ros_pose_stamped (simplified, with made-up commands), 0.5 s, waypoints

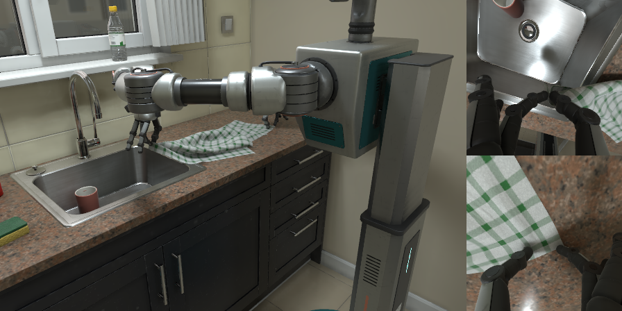R 645 -383 188, 0 -3 -100, 4 -100 3, 38, tips 0 -28 145, 23 103 129, 0 28 146, -23 99 133. L 663 295 283, -1 3 -100, 27 -96 -3, 0, tips 0 17 144, 23 -89 140, 0 0 145, -23 -77 145. Base. Camera -422 964 750, 65 -65 -39, -71 -70 -2
right_pose: {position: {x: 0.6452, y: -0.3829, z: 0.1884}, orientation: {x: 1.000, y: 0.019, z: -0.001, w: 0.016}}
right_gripper: {position: 0.0378}
right_thumb: {thumb_x: 0.0000, thumb_y: -0.0279, thumb_z: 0.1446}
right_index: {index_x: 0.0230, index_y: 0.1026, index_z: 0.1289}
right_middle: {middle_x: 0.0000, middle_y: 0.0276, middle_z: 0.1465}
right_ring: {ring_x: -0.0230, ring_y: 0.0987, ring_z: 0.1326}
left_pose: {position: {x: 0.6634, y: 0.2951, z: 0.2832}, orientation: {x: -0.991, y: -0.134, z: 0.003, w: 0.017}}
left_gripper: {position: 0.0000}
left_thumb: {thumb_x: 0.0000, thumb_y: 0.0175, thumb_z: 0.1444}
left_index: {index_x: 0.0230, index_y: -0.0886, index_z: 0.1403}
left_middle: {middle_x: 0.0000, middle_y: 0.0001, middle_z: 0.1448}
left_ring: {ring_x: -0.0230, ring_y: -0.0774, ring_z: 0.1449}
base: {forward: 0.0000, left: 0.0000, turn_left: 0.000}

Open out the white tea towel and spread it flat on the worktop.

right_pose: {position: {x: 0.6453, y: -0.3828, z: 0.1905}, orientation: {x: 1.000, y: 0.019, z: -0.001, w: 0.017}}
right_gripper: {position: 0.0397}
right_thumb: {thumb_x: 0.0000, thumb_y: -0.0289, thumb_z: 0.1446}
right_index: {index_x: 0.0230, index_y: 0.1029, index_z: 0.1286}
right_middle: {middle_x: 0.0000, middle_y: 0.0281, middle_z: 0.1467}
right_ring: {ring_x: -0.0230, ring_y: 0.1031, ring_z: 0.1284}
left_pose: {position: {x: 0.6685, y: 0.2628, z: 0.2751}, orientation: {x: -0.987, y: -0.160, z: 0.003, w: 0.017}}
left_thumb: {thumb_x: 0.0000, thumb_y: 0.0100, thumb_z: 0.1416}
left_index: {index_x: 0.0230, index_y: -0.0892, index_z: 0.1393}
left_middle: {middle_x: 0.0000, middle_y: 0.0111, middle_z: 0.1392}
left_ring: {ring_x: -0.0230, ring_y: -0.0775, ring_z: 0.1448}
base: {forward: 0.0000, left: -0.0001, turn_left: 0.000}
